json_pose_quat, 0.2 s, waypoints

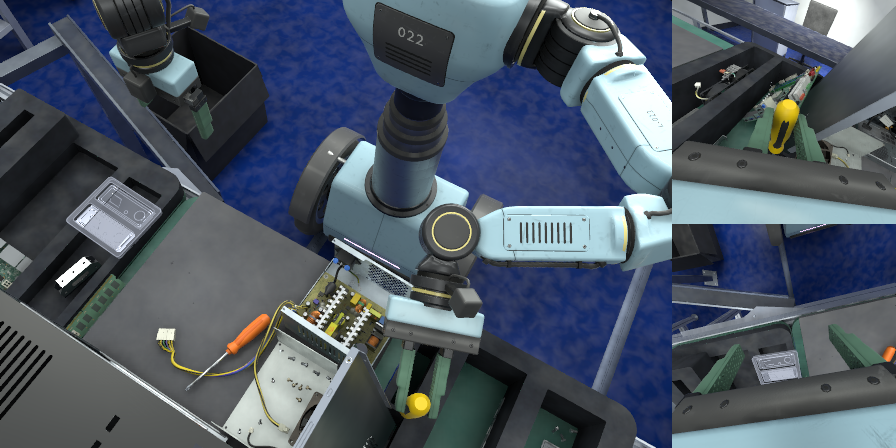R 414 -249 968, 0 0 -100, 0 100 0, 110. L 605 268 960, 87 30 -38, 34 -94 4, 27. Camera 740 235 1633, -39 -23 -89, -51 86 0
{"right": {"position": [0.414, -0.249, 0.968], "rotation": [0.000, 0.001, 1.000, 0.001], "gripper": 0.110}, "left": {"position": [0.605, 0.268, 0.960], "rotation": [0.080, -0.818, -0.153, -0.549], "gripper": 0.027}}

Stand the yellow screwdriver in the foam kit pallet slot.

{"right": {"position": [0.415, -0.249, 0.968], "rotation": [0.000, 0.001, 1.000, 0.000]}, "left": {"position": [0.606, 0.271, 0.959], "rotation": [0.088, -0.817, -0.151, -0.550], "gripper": 0.040}}
